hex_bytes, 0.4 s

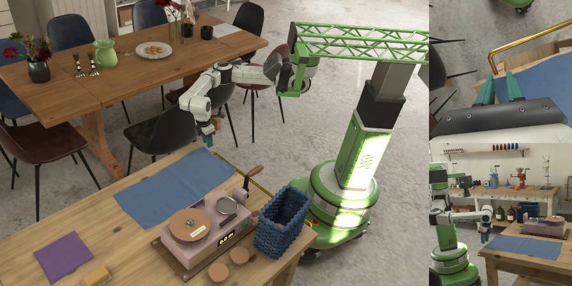R 26 1064 1324, 18 98 11, 53 0 -85, 27. Camera 1966, 3 63 78, 100 -5 0

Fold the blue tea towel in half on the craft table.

7FA7F58288078017E2B56
